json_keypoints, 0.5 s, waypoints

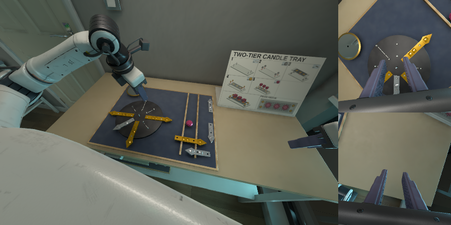R 437 -291 177, 32 -4 -95, 36 -92 16, 35. L 437 290 176, 31 4 -95, -36 -92 -16, 40. Base. Head 23 50. Camera 140 30 508, 58 25 -77, 39 -92 0
{"right": {"points": [398.9, -286.0, 291.0, 426.9, -265.7, 172.9, 446.7, -316.1, 181.7]}, "left": {"points": [399.8, 285.3, 290.4, 426.4, 262.6, 171.8, 448.0, 317.5, 181.2]}, "base": [0.0, 0.0, 0.000], "head": [0.404, 0.881]}

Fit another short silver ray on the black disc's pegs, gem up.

{"left": {"points": [405.6, 250.8, 251.7, 433.8, 223.2, 134.5, 452.1, 279.7, 140.8]}}
